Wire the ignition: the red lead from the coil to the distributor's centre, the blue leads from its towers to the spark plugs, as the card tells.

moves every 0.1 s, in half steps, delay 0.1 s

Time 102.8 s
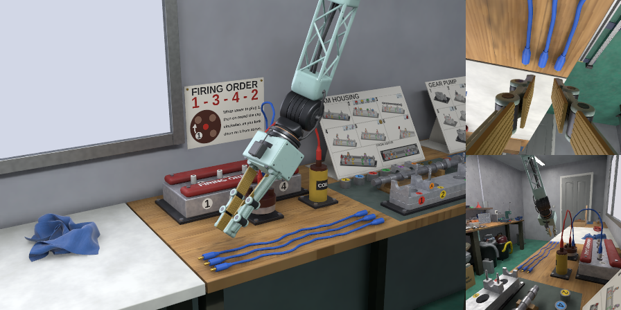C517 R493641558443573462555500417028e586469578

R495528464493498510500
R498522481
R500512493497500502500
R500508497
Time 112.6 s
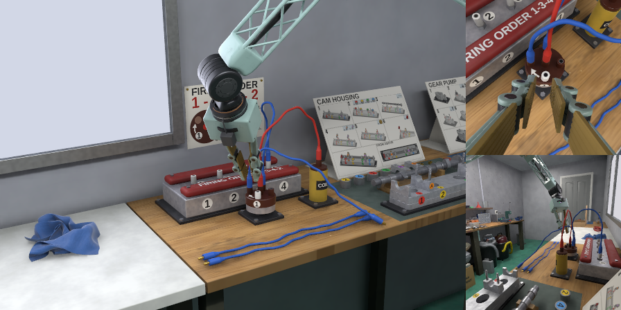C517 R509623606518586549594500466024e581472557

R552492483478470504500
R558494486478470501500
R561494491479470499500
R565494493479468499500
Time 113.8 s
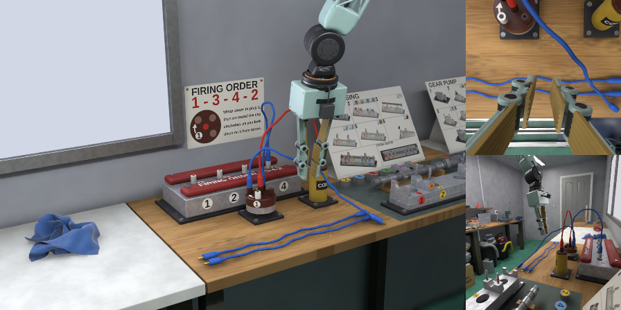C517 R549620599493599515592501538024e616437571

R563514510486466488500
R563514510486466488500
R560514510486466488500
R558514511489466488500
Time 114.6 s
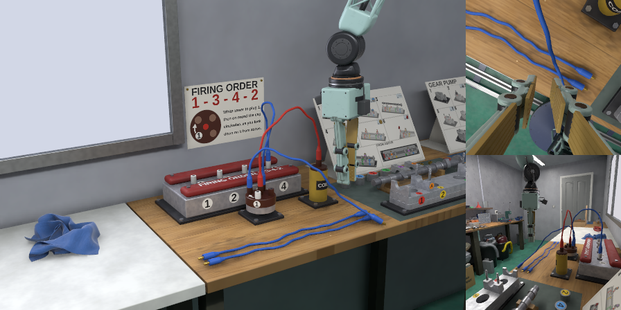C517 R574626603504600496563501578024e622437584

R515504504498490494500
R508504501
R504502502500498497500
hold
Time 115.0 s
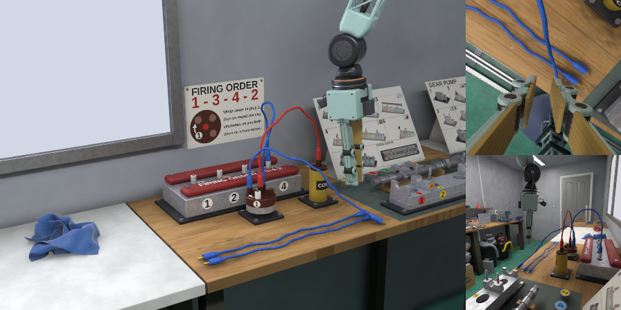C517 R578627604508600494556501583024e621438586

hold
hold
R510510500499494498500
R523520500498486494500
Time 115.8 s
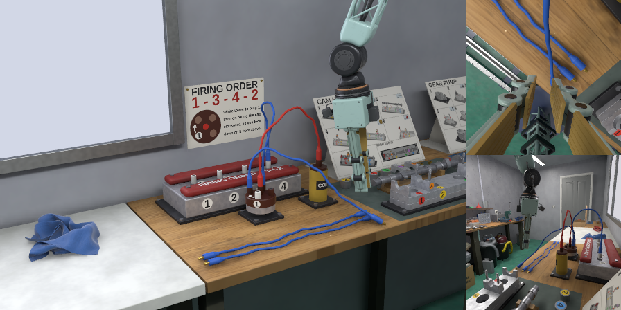C517 R586633605515599494542499591024e617442589

R545550503496472488500
R544550505496472488500
R535546503498474491500
R527538502500480493500
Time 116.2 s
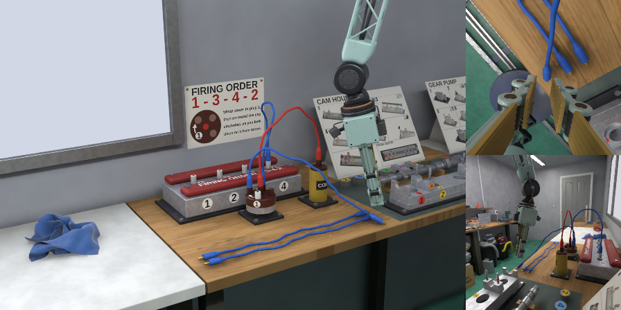C517 R595644605523597494522500598024e610450594

R508540501501490494500
R494544502
R490536500
R494520499
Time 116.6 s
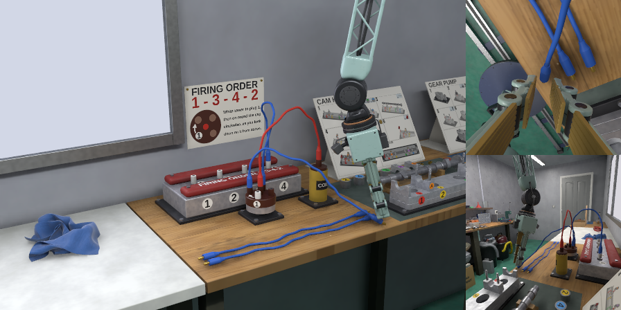C517 R598653606528596496513500599024e603458596

R496508501
hold
R501500502
R501498502501500502476
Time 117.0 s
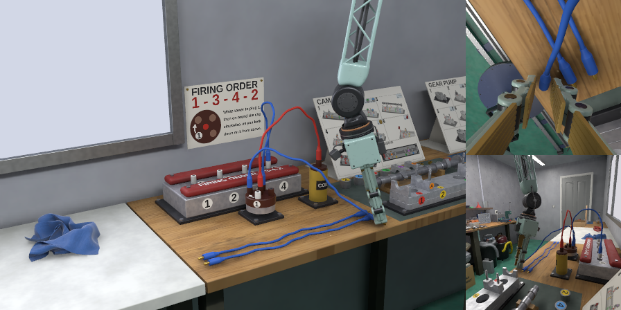C517 R597656606528596497513500599024e600460597

R500500500
hold
hold
R500500500
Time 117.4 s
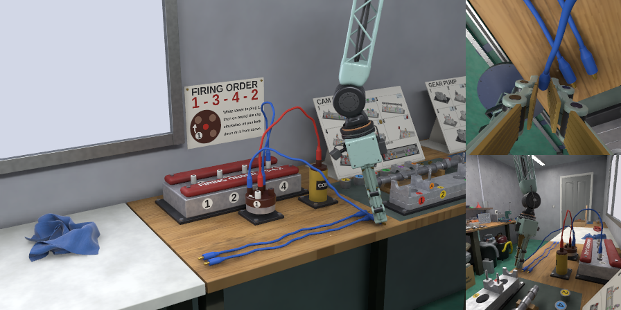C517 R597656606527596497513499599015e601460596

hold
hold
hold
R490480497498502501500
R480460493500506503500
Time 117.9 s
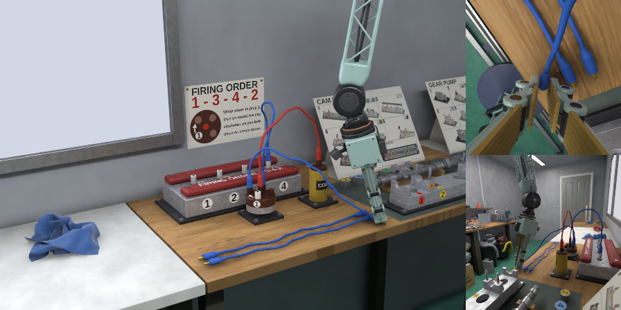C517 R597656606527596497513499599014e601460596

R456450485500512507500
R433456478502516509500
R417460473501522512500
R406462469501524514500
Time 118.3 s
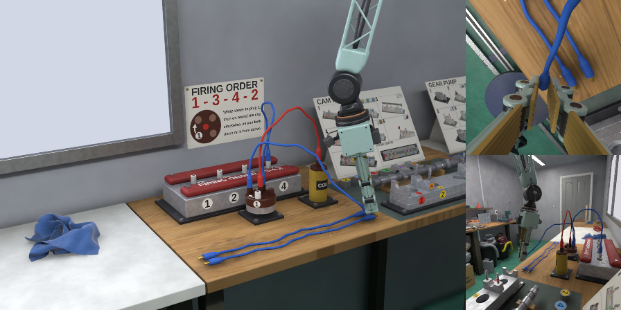C517 R588647603522597496521499598014e605453591

R403464468502526516500
R400466468503526518500
R401470469503526518500
R401470472505526516500
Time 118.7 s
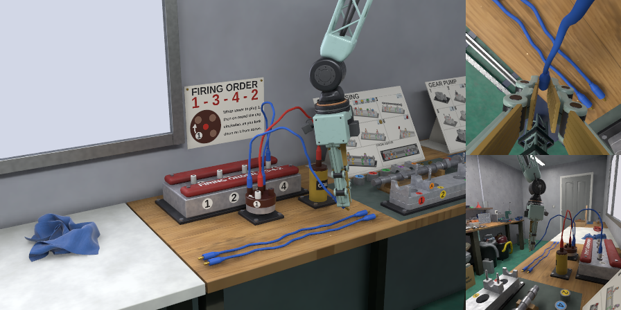C517 R568639596513599496539499592014e606449582

R397472473506528518500
R397472473508528517500
R399474476508528517500
R396474479509528516500
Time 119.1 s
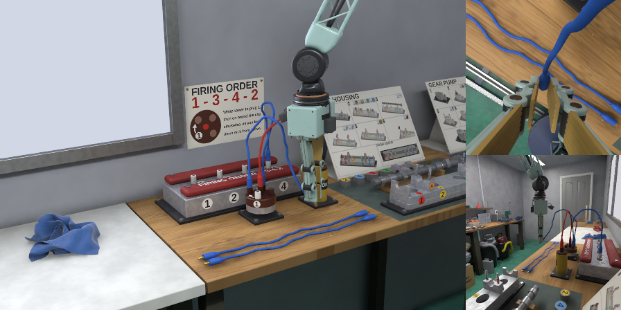C517 R546632590502600500557499582014e605448574

R394476483509528516500
R395478487511528514500
R395482494511530514500
R393482498512532513500
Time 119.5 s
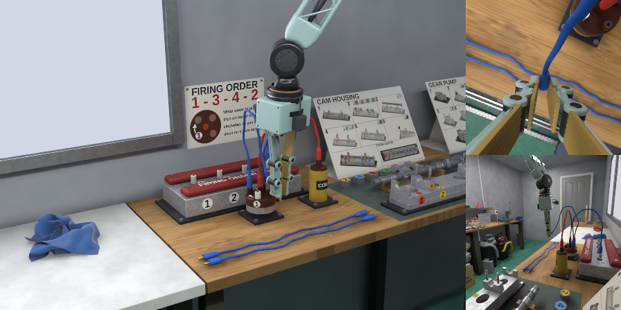C517 R524627586494600507573499568014e600450566

R392484509514532512500
R393488518514532512500
R397490530516532511500
R403492541516534511500
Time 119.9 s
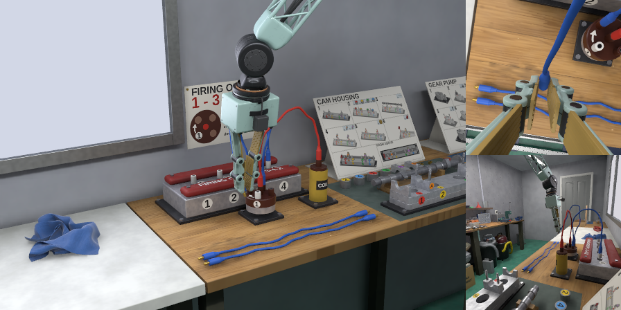C517 R501623588492598517587499548014e592458561

R412494552516534511500
R420496563517534509500
R432492572518534507500
R442492579518534507500
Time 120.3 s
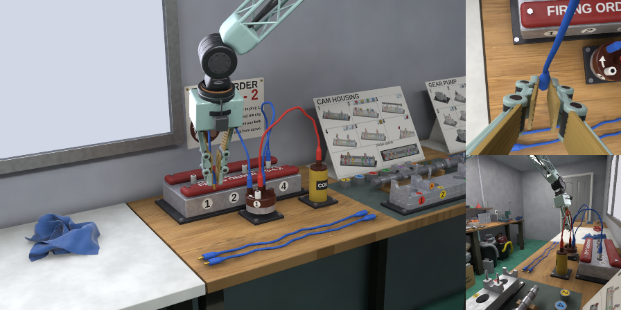C517 R482621598494596528597499524014e582471561

R457490585518534504500
R468486590520534503500
R479484594520532503500
R490484596518532501500
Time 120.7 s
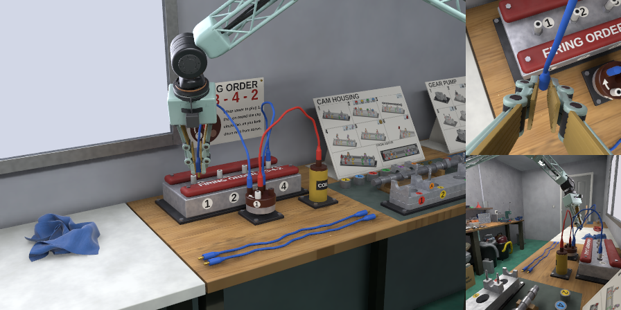C517 R472618615502592539600499498014e573485566

R501486594519534498500
R510488593518534497500
R523492590519534495500
R533494586518534494500
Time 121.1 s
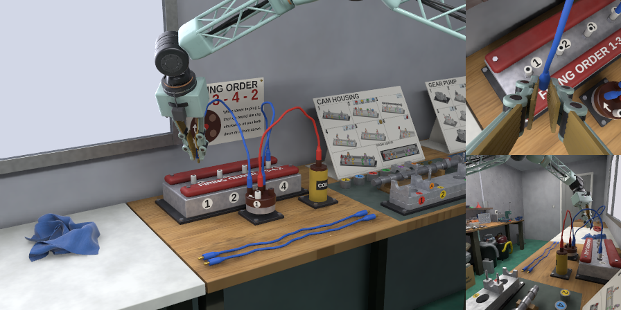C517 R471615634513588546596500473014e568498573

R543502580517534492500
R553508573516536491500
R564514567516536491500
R570518562513536490500
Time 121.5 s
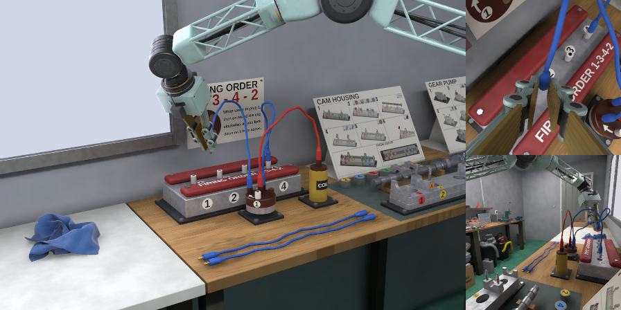C517 R479614650529582549586500449014e565510582

R578526556510536490500
R579534551509534488500
R566540540507528490500
R547544529506520491500
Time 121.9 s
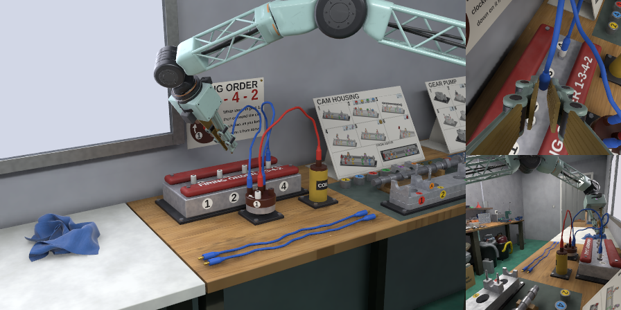C517 R495619662545577545570501429014e564519591

R526538515504512495500
R511530504
R503514500
R500508500
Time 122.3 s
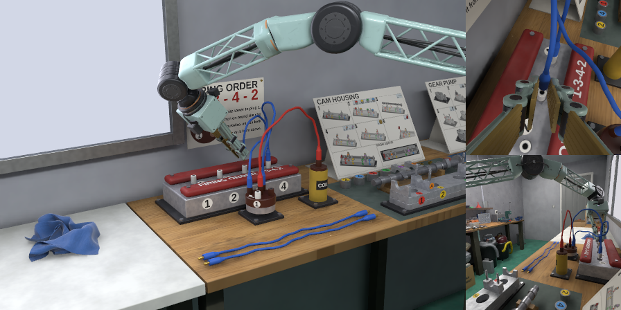C517 R501627666553574542562500422014e563528595

hold
hold
hold
R501506502
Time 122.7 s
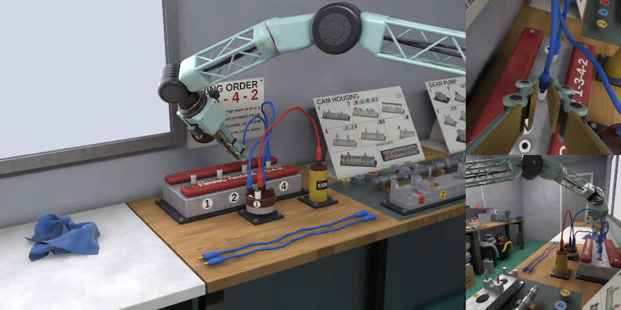C517 R501628666552574542563500422014e563528595

R501512502502500499500
R500516500
R500516500
R500516500
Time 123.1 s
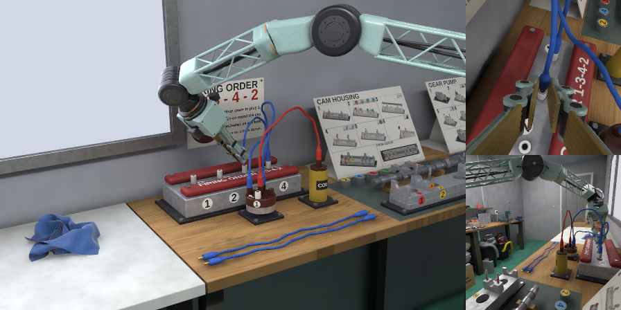C517 R501630666553574543563500422014e563529595

R500520500500500503500
R500526500498500504500
R500532500496500505500
R500536500495500506500
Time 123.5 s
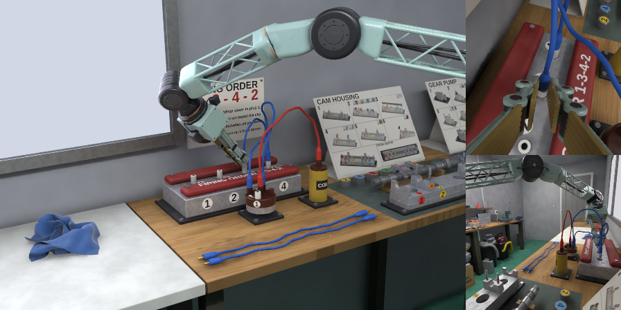C517 R501632666553573543563501422014e562531595

R500544500492498506500
R500544500
R501540502494500505500
hold
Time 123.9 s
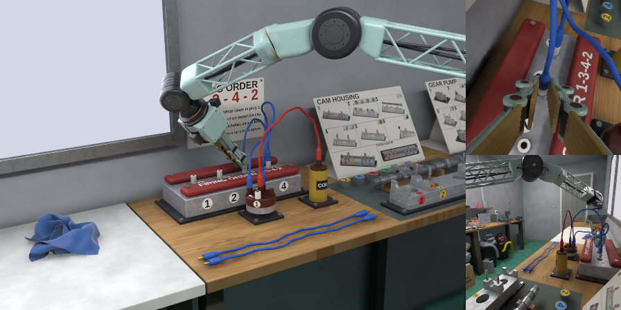C517 R501634666552574543563501422014e562531595

R501532502
R500516500498500501500
R500500500500500497500
R500496500
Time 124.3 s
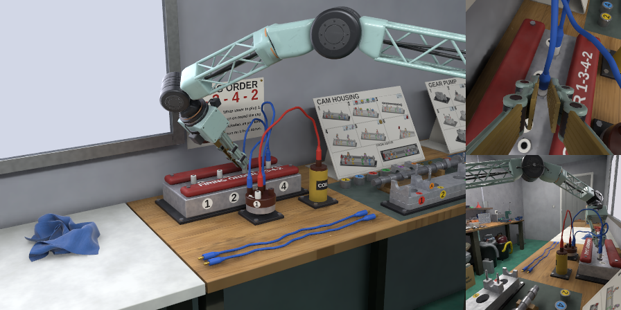C517 R501634666552574543563501422014e562531595

hold
hold
R500496500500500500510
hold
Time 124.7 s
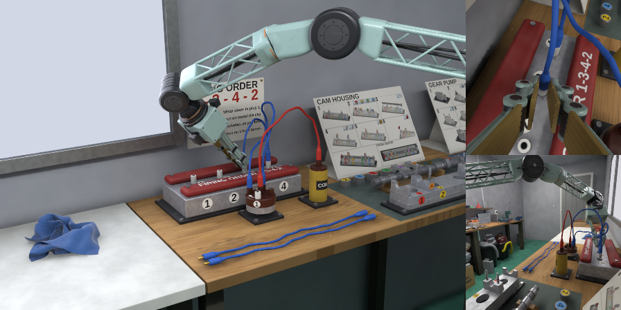C517 R501634666552574543563501422014e562531595

hold
hold
hold
hold
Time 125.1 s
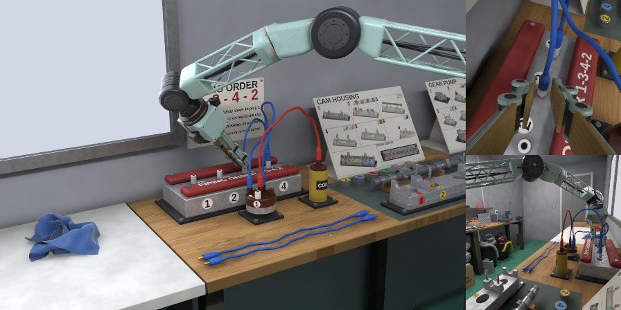C517 R501633666552574543563501422024e562530595

hold
hold
R487484490
R473470475500498500500
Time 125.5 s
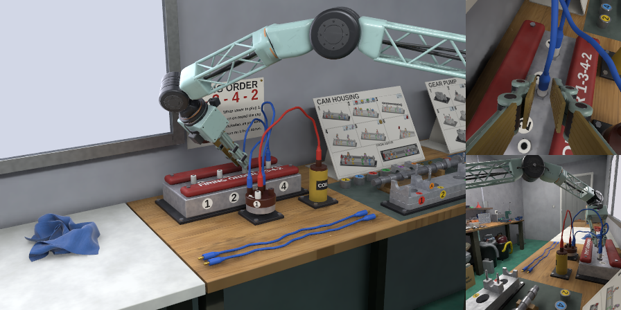C517 R501633666552574543563500422024e562531595

R461466452498490501500
R456474435495482504500
R455486421493474508500
R459502416490468510500
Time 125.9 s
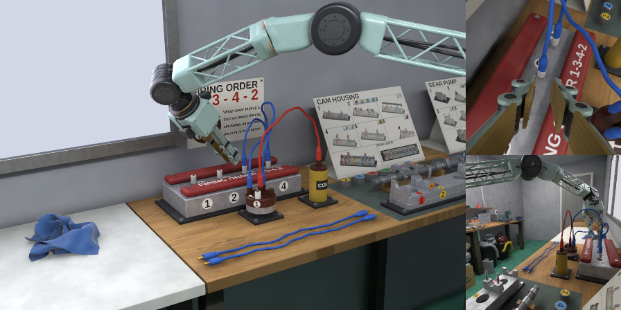C517 R493627655547576546570500428024e561527588

R468510419487464510500
R476512425486464511500
R486512432484466509500
R494510436482466509500
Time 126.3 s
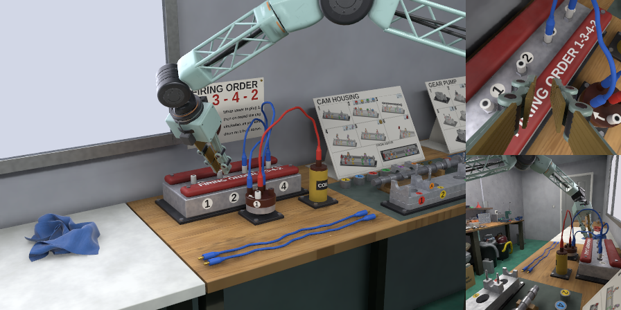C517 R486629638530581550586500449024e564509576

R502510443482466509500
R510508447480466507500
R517508452479468506500
R523508460478468504500
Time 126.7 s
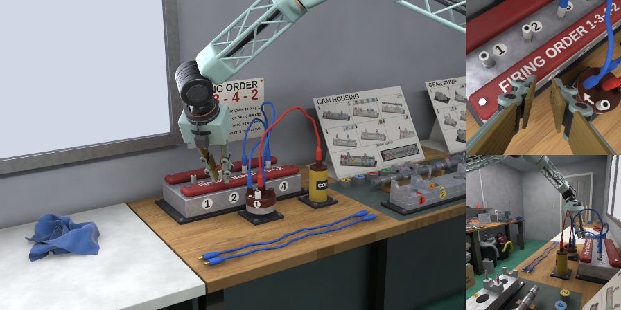C517 R487632626513587547596500473024e570492570

R529504463478468504500
R535502466478468501500
R540502470479468499500
R542502473479468499500
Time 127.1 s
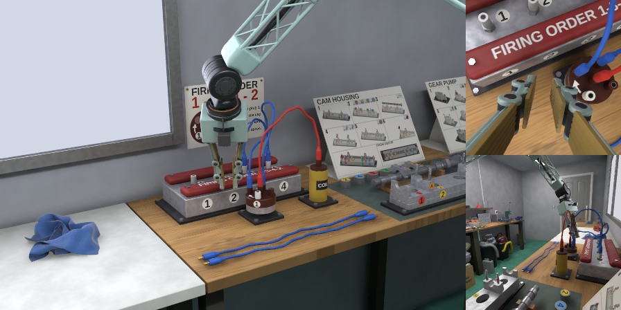C517 R494633618501593537600500498024e579477570

R545502476478468497500
R547500477476468495500
R550502480478468494500
R553500480480468493500
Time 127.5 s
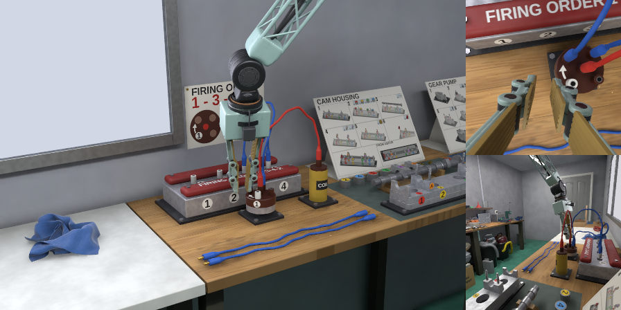C517 R504633612495597524597500523024e587467573

R553500480481468492500
R554500482480468490500
R557500482479468489500
R557500482480466487500
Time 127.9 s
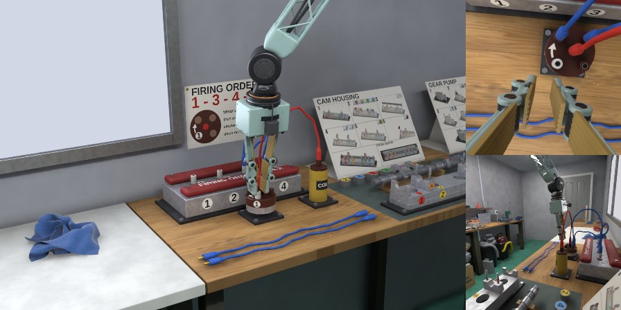C517 R515633607495599510589500546024e593460577

R558500481483466488500
R560500480483468488500
R561500478484468485500
R560502480485468484500
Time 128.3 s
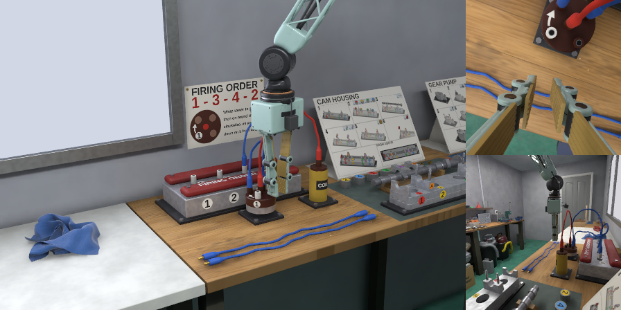C517 R528633603501600499574500567024e598457581

R553502480489472486500
R542500486492478489500
R527500492493484490500
R516502498494490492500
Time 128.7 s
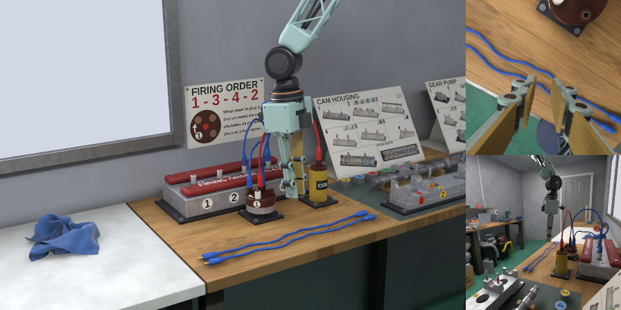C517 R539633599509599493560500580024e599455582

R507502500
R503502500
hold
hold
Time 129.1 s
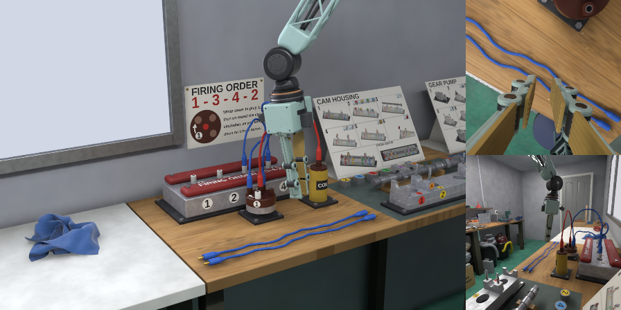C517 R540633599512599492557500582024e599456583

hold
hold
R511500502498492497500
R522502503497484492500
R533504507494478489500
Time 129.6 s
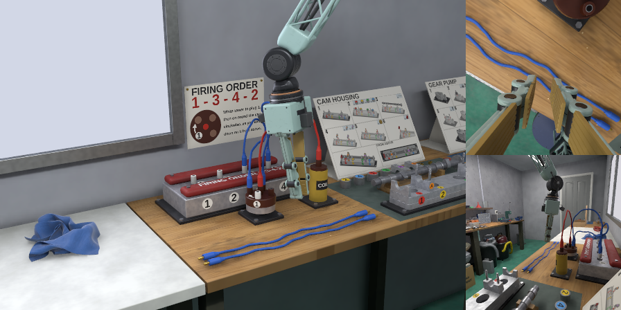C517 R541633599513599491556500583024e598457583

R538504511492474486500
R543504517492470483500
R543504520493468480500
R543504523494468479500
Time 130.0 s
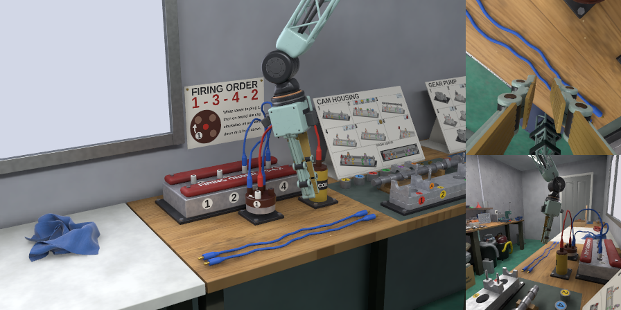C517 R549634601524597490539500592024e597459586

R541506524496468478500
R543506523497468477500
R541506521499468478500
R541506521500466477500
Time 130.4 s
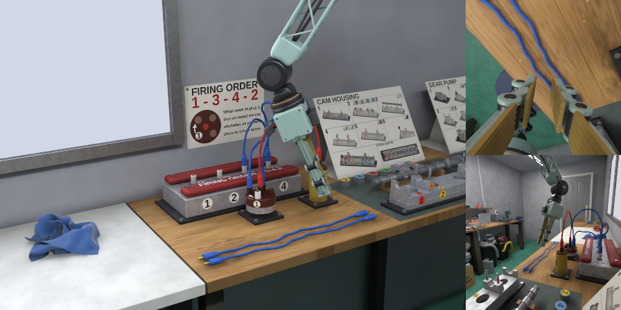C517 R558635606540592493516500599024e593464587

R543508523502466476500
R541510521503468478500
R543510523504468479500
R541510521506466478500
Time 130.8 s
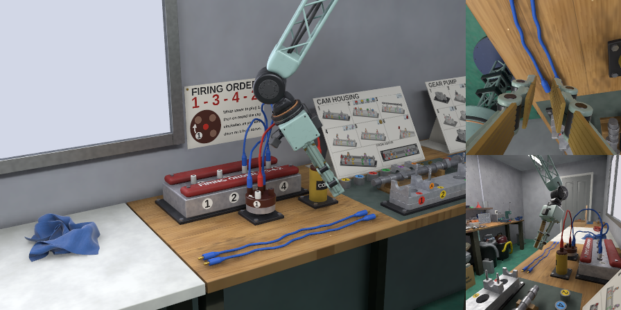C517 R567637611553585504492501600024e588470586

R541512521507466477500
R544518522509466478500
R544522522510468480500
R539522518509472483500
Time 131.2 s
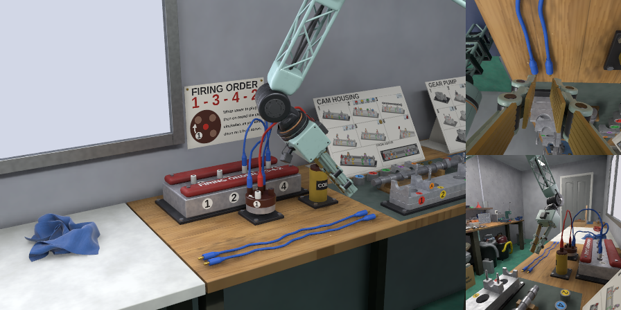C517 R577639616562575520468501595024e583475582

R529524515508478487500
R523522510506484491500
R515520506504490495500
R507514502
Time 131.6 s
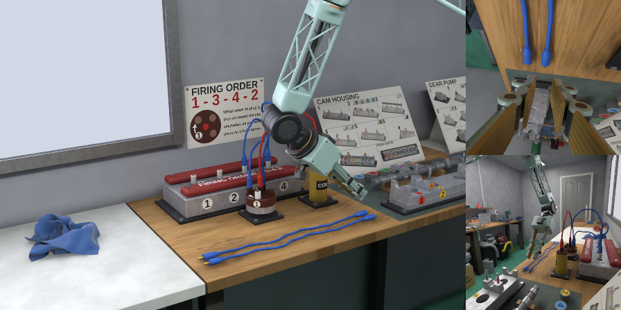C517 R583644620565568534453500588024e578481578

R501508502
R500502500
hold
hold
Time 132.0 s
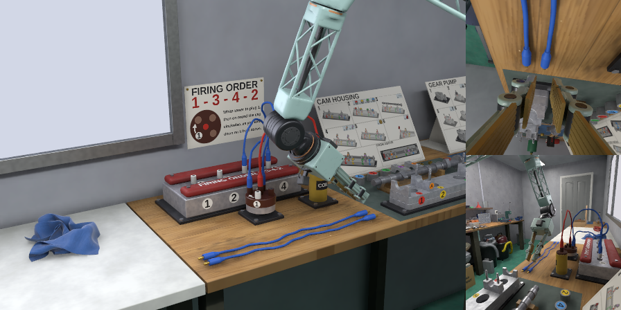C517 R584646620565567536452500588024e577482578

R507518502
R512538506
R513548508
R512546506
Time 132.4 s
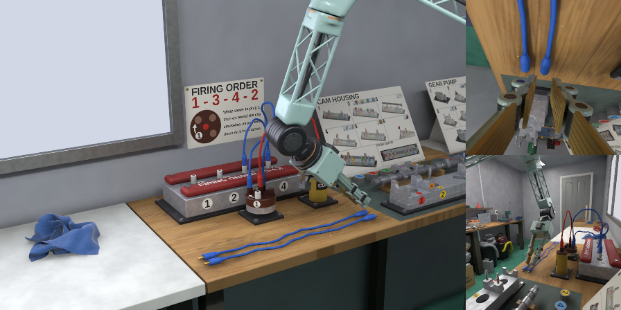C517 R586652621565567536452500588024e576485579

R508536504
R504522502
R503508500500500503500
hold
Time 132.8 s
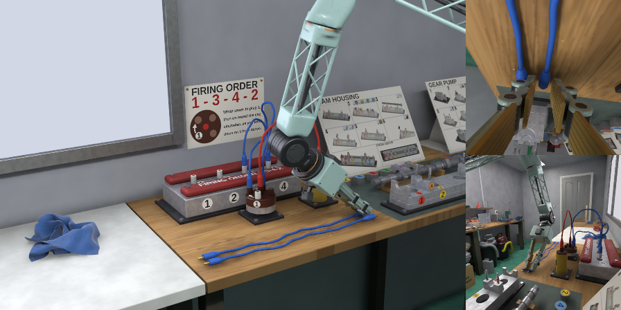C517 R588658621565567536452500588024e573491581

R500500500
R500500500500500500476
R500500500
hold
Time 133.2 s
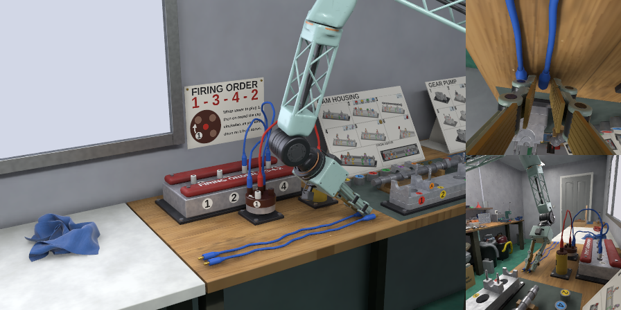C517 R588658622565567536452500588018e573491581

hold
hold
hold
hold
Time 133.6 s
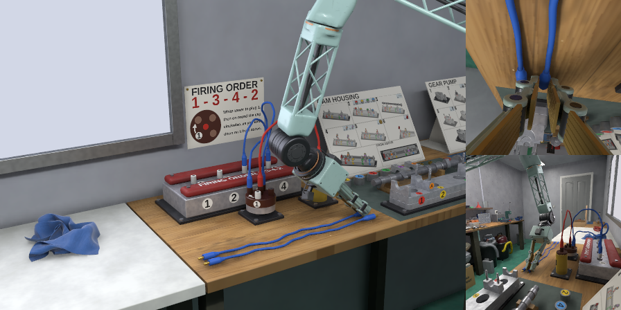C517 R588658622565567536452500588014e573491581

hold
R499478498498502501500
R495456496498504504500
R487440492494512509500
R477440490492520513500
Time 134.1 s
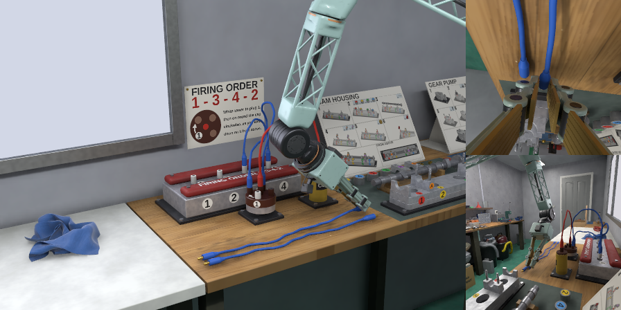C517 R587652621564569534454499589014e576486581

R473446488491528517500
R472454486490530520500
R469462486490530523500
R469466486491530524500
